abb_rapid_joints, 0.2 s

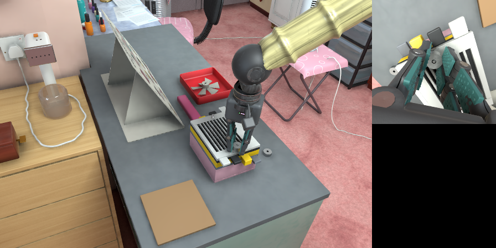R joints 147 24 30 115 -45 -53 110, 653 -139 122, 0 1 -100, 90 44 1, 20. Torso joints 505. Base. Camera 331 394 705, 52 -55 -65, -71 -70 2
MoveAbsJ [146.9,23.8,29.9,114.9,-44.6,-52.6,110.4], vmax, fine, tool0;
g_MoveTo 19.5;
Set_torso [505.5];
Set_base [0.0,0.0,0.0];

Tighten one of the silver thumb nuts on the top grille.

MoveAbsJ [150.0,17.9,24.3,115.0,-36.7,-48.0,133.5], vmax, fine, tool0;
g_MoveTo 0.0;
